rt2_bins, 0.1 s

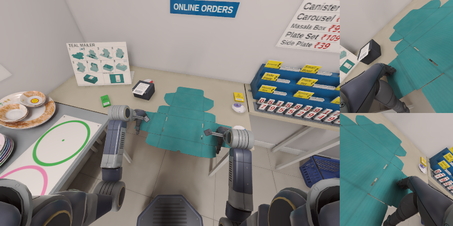R 410 -254 871, -7 1 -100, 96 -26 -7, 96, tips 15 -12 123, 21 106 124, 2 105 125, -13 107 122, -28 104 102. L 522 162 872, -7 2 -100, -96 26 7, 96, tips 15 12 123, 21 -106 124, 6 -105 125, -13 -107 122, -28 -104 102. Base. Head 0 50. Camera 108 -1 1470, 64 0 -77, 0 -100 0

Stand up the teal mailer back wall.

0 128 129 128 128 128 128 0 128 128 128 128 128 128 128 128 128 128 128 128 128 128 128 128 129 128 128 128 128 0 128 128 128 128 128 128 127 127 128 128 128 128 128 128 128 128 128 128 128 128
